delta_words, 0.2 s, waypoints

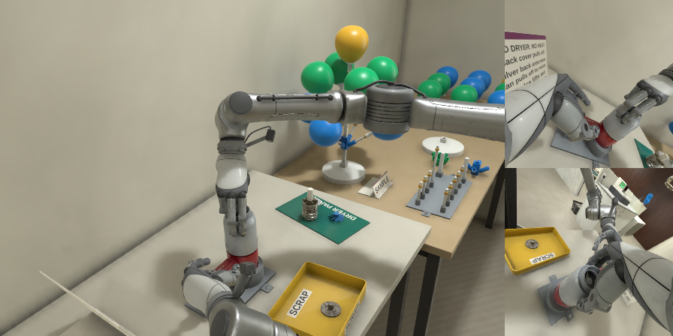R -51 566 834, -1 100 -1, -6 -1 -100, 67, tips 12 8 134, 26 91 135, 7 91 135, -11 46 60. L -88 584 702, 27 33 90, 96 0 -28, 30, tips 13 -19 134, 16 -82 135, 7 -47 81, -11 -43 72. Base. Camera 735, -2 46 89, 100 4 0

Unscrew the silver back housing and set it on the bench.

R right 2 away 1 tipaway 1 ccw 1 close 15t500521498i499490500m500489498r500500500 L right 1 up 1 away 1 tipaway 0 open 1t500500500i500500500m500500500r500500500 B500500500
